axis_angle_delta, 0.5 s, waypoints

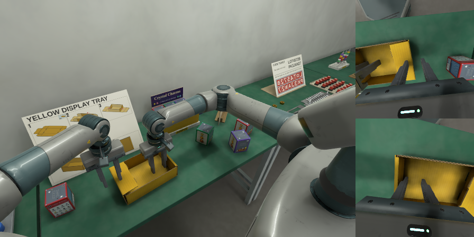R 555 -22 815, 0 0 -100, 17 98 0, 45. L 588 171 884, 0 0 -100, 17 99 0, 44. Base. Camera 114 292 1503, 56 -56 -61, -70 -71 0

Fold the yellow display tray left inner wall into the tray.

right position: 0.0 0.0 -1.2; rotation: 0.21 0.18 0.96 0.2; gripper: 4.6
left position: -0.3 -1.4 -1.0; rotation: -1.00 0.06 -0.06 10.6; gripper: 4.4
base: 0.0 0.0 0.0
